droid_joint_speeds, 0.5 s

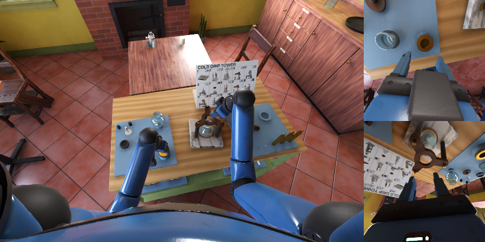R joints -3 14 114 13 -102 -45, 569 -141 295, 41 24 -88, -76 62 -18, 45. L joints -13 -7 114 2 -97 5, 415 132 139, 16 -7 -98, -15 -99 5, 67. Torso joints 784. Base. Head 3 57. Camera 100 4 917, 54 3 -84, 5 -100 0

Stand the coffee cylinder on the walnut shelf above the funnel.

[0.00, 0.00, 0.01, 0.00, 0.00, 0.00, 0.52, 0.51, 0.27, -0.39, -0.05, -0.16, -0.48, 0.29, 0.000, 0.000, 0.000, 0.000, 0.00, 0.00]
